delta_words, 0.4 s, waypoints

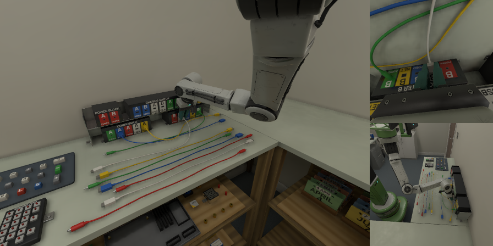R -23 377 841, -22 91 36, -86 -1 -52, 15. Base. Camera 419, -1 45 89, 100 3 0

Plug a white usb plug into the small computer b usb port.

R right 1 up 1 tipaway 0 open 10 B500500500
